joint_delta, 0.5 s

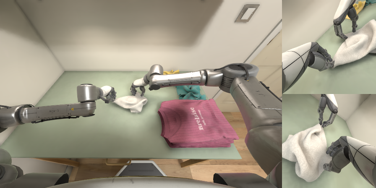R joints 73 41 -85 105 69 -38 12, 607 22 779, 0 0 -100, 29 96 0, 36, tips 14 24 134, 25 77 135, 6 77 135, -11 77 131. L joints 41 65 -68 135 21 -67 73, 543 197 797, 7 -2 -100, -96 26 -7, 0, tips 18 -49 134, 25 -67 134, 7 -62 136, -11 -59 131. Torso joints 631. Base. Head 0 49. Camera 134 1 1327, 66 0 -75, 0 -100 0

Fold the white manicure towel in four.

R502498498497505497496491t501505500i499496500m500495500r500495500 L500500500500500500500500t504467482i498515494m499515493r500499500 B500500500 E499500
